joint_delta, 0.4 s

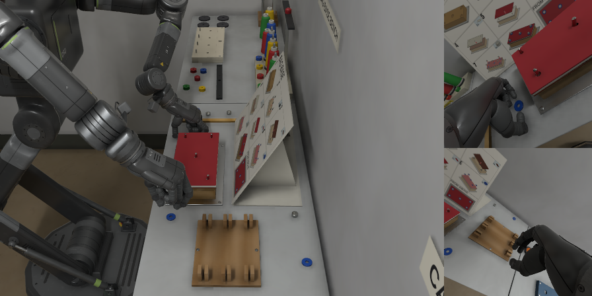R joints -15 135 -30 107 14 8 115, 407 -501 192, 0 0 -100, 100 0 0, 18, tips 15 30 125, 24 63 125, 6 63 125, -10 40 66, -22 39 59. L joints 81 15 -119 110 31 -77 115, 396 4 -4, 1 0 -100, -100 0 -1, 19, tips 17 -23 106, 17 -71 107, 7 -44 74, -10 -41 66, -21 -39 60. Torso joints 314. Base. Camera 553 -1246 862, -4 81 -58, 100 3 -2

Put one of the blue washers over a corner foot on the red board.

R500500500500500500500499t500500500i500500500m500500500r500500500l500500499 L499500500500501501499492t500495500i500508501m500500500r500500499l500500500 B500500500
